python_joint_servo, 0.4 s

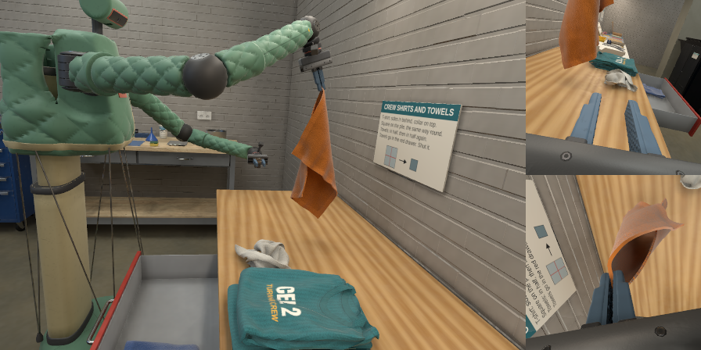R joints 89 41 -65 87 73 -99 -49, 935 -272 1430, 35 0 -94, -94 0 -35, 3. L joints 39 46 -54 87 147 -56 -96, 791 167 1029, 3 -100 -7, -100 -3 0, 30. Torso joints 873. Base. Camera 542 -1461 1387, 16 96 -24, 99 -14 7
right.servo_j([1.550, 0.716, -1.130, 1.524, 1.267, -1.727, -0.854])
right.gripper.move(0.003)
left.servo_j([0.685, 0.801, -0.950, 1.518, 2.564, -0.977, -1.669])
left.gripper.move(0.030)
torso.move(0.873)
base.move(0.000, 0.000, 0.000)

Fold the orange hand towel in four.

right.servo_j([1.579, 0.675, -1.133, 1.576, 1.334, -1.814, -0.750])
right.gripper.move(0.002)
left.servo_j([0.684, 0.800, -0.950, 1.516, 2.564, -0.977, -1.672])
torso.move(0.875)
